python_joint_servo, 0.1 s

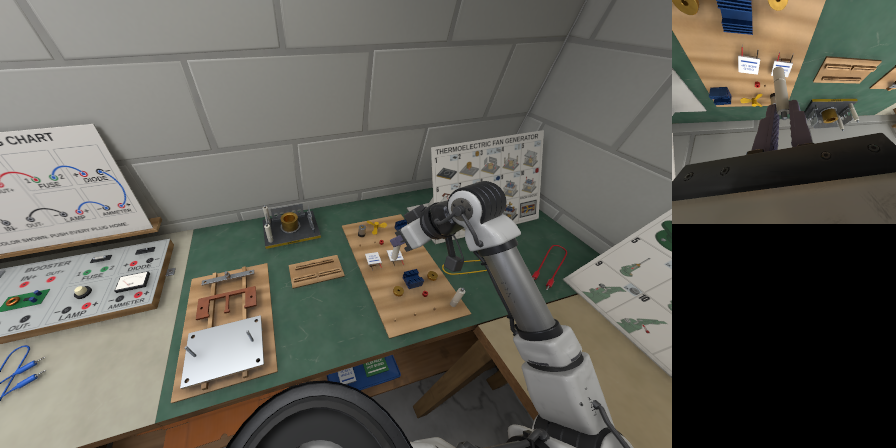R joints 98 67 -64 123 -92 91 -9, 630 -225 154, 48 25 -84, -47 88 0, 15. Torso joints 663. Base. Camera 251 -13 593, 72 -11 -69, -15 -99 0
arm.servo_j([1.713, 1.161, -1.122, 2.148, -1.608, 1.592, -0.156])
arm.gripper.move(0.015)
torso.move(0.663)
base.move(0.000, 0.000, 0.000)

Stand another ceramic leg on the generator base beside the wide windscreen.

arm.servo_j([1.566, 1.215, -1.125, 2.107, -1.655, 1.547, -0.043])
arm.gripper.move(0.008)
